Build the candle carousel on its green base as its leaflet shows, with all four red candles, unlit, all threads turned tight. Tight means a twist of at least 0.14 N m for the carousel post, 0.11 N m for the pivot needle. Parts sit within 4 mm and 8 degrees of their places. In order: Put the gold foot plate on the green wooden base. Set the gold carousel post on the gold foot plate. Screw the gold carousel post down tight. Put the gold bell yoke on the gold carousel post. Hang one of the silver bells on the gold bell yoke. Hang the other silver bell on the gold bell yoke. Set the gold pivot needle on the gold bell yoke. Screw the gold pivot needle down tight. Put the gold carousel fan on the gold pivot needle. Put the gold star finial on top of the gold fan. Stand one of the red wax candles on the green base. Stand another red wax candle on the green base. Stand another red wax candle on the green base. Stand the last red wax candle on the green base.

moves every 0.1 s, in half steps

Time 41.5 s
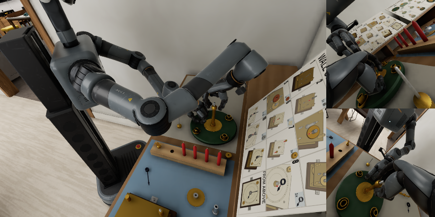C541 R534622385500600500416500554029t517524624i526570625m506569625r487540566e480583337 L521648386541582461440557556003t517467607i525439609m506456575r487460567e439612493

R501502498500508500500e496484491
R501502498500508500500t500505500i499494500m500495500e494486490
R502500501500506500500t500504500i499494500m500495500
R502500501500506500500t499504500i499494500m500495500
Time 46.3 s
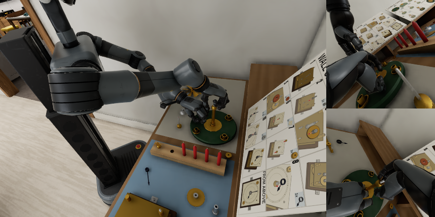C541 R533623385499600499597501523030t516524624i526570624m506569625r487540566e448543320 L521648386541582462440557556004t517469605i525439609m506456575r487460567e440612493

R504500497502430501500r500500501
R506500497502436501500 Lt500509502
R505500498502438501500
R504500500500438500500 Lt500511504
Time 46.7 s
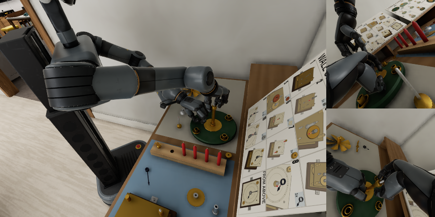C541 R534622385500600500574501567030t516524624i526570624m506569625r487540567e448543320 L521648386541583462440556556004t517468604i525439609m506456575r487460567e440612493

R503502499500432500500 Lt500509503
R502502501502422501500
R501500503502414501500 Lt500511503
R502502501499404502500 Lt500509502
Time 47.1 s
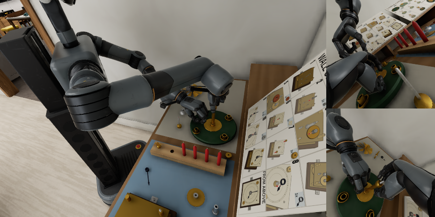C541 R534622385501600500526500596030t516524624i526570624m506569625r487540567e455555318 L521648386541583462440556556004t517469605i525439609m506456575r487460567e440612493

R503504499499394502500
R504504500499392502500e578592545 Lt500511503
R503504499499394502500 Lt500509502
R502504501497392501500
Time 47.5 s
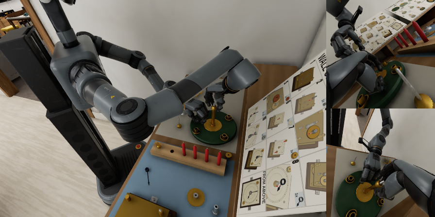C541 R534622385501600501449499586029t516524624i526570624m506569625r487540567e471574326 L521648386541583462440556556005t517469605i525439609m506456575r487460567e440611493

R502504501497402501500 Lt500511503
R503502499496440503500 Lt500509502
hold
Lt500511503
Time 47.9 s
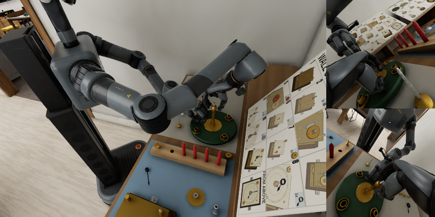C541 R534623385500600501415499553029t516524624i526570624m506569625r487540567e480580336 L521648386541583462440556556004t518469605i525439609m506456575r487460567e440612493

R501502498498500499500 L501514503t500509502
hold
Rt500504500i500497500m500497500 Lt500511503
R503500499500504500500t500506500i500496500m500495500 Lt500509501
